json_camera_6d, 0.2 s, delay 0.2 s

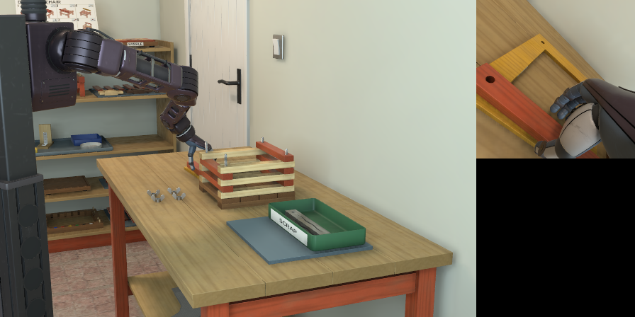R -124 26 2145, 0 97 22, 93 -9 36, 41, tips 13 13 105, 18 66 106, 3 66 105, -11 67 103, -23 69 92. Base. Camera 544, -1 -97 -23
{"arm": {"position": [-0.124, 0.026, 2.145], "rotation": [-0.366, -0.208, 0.907, 0.931, -0.086, 0.355], "gripper": 0.041, "thumb": [0.013, 0.013, 0.105], "index": [0.018, 0.066, 0.106], "middle": [0.003, 0.066, 0.105], "ring": [-0.011, 0.067, 0.103], "little": [-0.023, 0.069, 0.092]}, "base": [0.000, 0.000, 0.000]}

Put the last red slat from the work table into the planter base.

{"arm": {"position": [-0.125, 0.035, 2.147], "rotation": [-0.366, -0.208, 0.907, 0.931, -0.087, 0.356], "gripper": 0.013, "thumb": [0.013, 0.025, 0.103], "index": [0.017, 0.054, 0.105], "middle": [0.003, 0.056, 0.105], "ring": [-0.011, 0.056, 0.103], "little": [-0.023, 0.058, 0.092]}, "base": [0.000, 0.000, 0.000]}
